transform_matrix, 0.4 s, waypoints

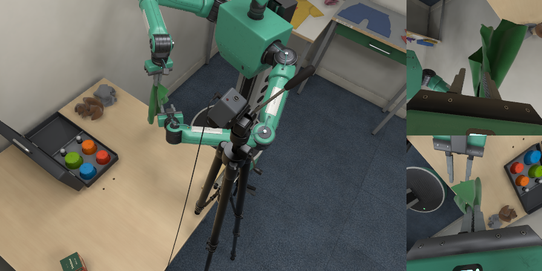R 617 -17 409, 9 -3 -100, 98 -17 10, 3. L 600 40 281, -44 -84 -31, 89 -46 0, 37. Base. Camera 1176 810 1418, -44 -39 -81, -76 64 11
right matrix: 0.171 0.981 0.094 0.617 0.985 -0.169 -0.026 -0.017 -0.009 0.097 -0.995 0.409; gripper: 0.003
left matrix: 0.139 0.887 -0.439 0.600 0.277 -0.461 -0.843 0.040 -0.951 -0.004 -0.310 0.281; gripper: 0.037
base: 0.000 0.000 0.000

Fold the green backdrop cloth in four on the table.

right matrix: 0.170 0.981 0.094 0.617 0.985 -0.169 -0.026 -0.017 -0.009 0.097 -0.995 0.409; gripper: 0.005
left matrix: 0.141 0.888 -0.438 0.594 0.278 -0.460 -0.843 0.023 -0.950 -0.003 -0.311 0.276
